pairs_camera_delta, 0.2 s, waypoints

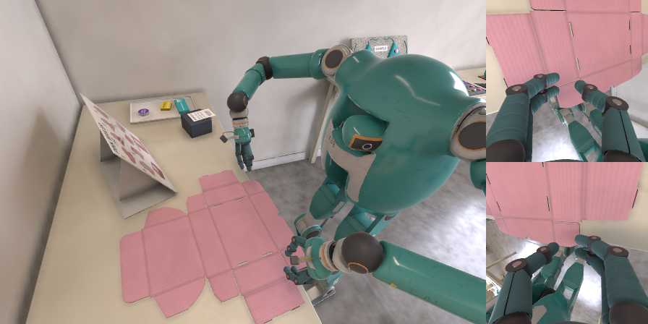R 14 14 931, 14 96 25, -36 -19 91, 24, tips 0 -21 146, 12 20 147, -12 20 147. L 126 263 655, -41 40 82, -6 -91 42, 23, tips 0 21 145, 12 -19 146, -12 -19 146. Base. Camera 699, 4 -75 -66

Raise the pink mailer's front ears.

R: position x=+0 y=+0 z=+0 rotation rx=+0.0 ry=-0.5 rz=-0.3 grip=-1 thumb thumb_x=+0 thumb_y=+0 thumb_z=+1 index index_x=+0 index_y=+0 index_z=+0 middle middle_x=+0 middle_y=+0 middle_z=+0 | L: position x=+33 y=-16 z=+22 rotation rx=+9.1 ry=+4.5 rz=-17.0 grip=-1 thumb thumb_x=+0 thumb_y=+0 thumb_z=+0 index index_x=+0 index_y=+0 index_z=+0 middle middle_x=+0 middle_y=+0 middle_z=+0 | base forward=+0 left=-1 turn_left=+0.0
